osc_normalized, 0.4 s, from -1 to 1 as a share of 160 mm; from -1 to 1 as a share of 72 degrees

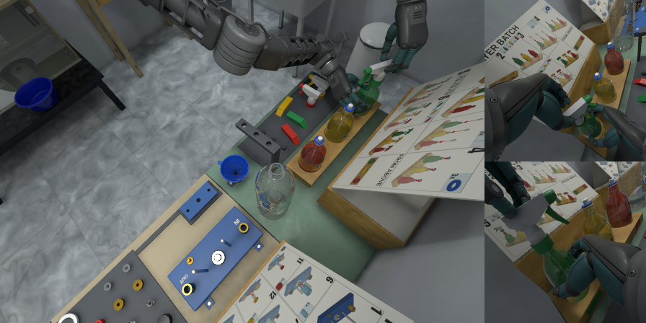R 602 81 82, 77 44 -46, 50 -87 0, 63, tips 16 9 124, 21 86 125, 4 87 125, -13 85 122. L 608 78 229, 1 2 -100, -78 62 0, 26, tips 17 -24 125, 24 -66 125, 8 -65 125, -10 -43 57. Base. Camera 692 -522 710, -34 24 -91, 73 68 -9

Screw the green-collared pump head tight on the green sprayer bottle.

[0.000, 0.000, 0.000, 0.000, 0.000, 0.000, 0.01, 0.000, 0.000, 0.000, 0.000, 0.000, 0.000, 0.000, 0.000, 0.000, 0.000, 0.000, 0.000, 0.198, -0.205, 0.115, -0.163, -0.182, 0.012, 0.11, -0.004, -0.004, 0.000, 0.000, -0.013, 0.000, -0.005, -0.011, -0.001, 0.000, 0.011, 0.036, 0.000, 0.000, 0.000]
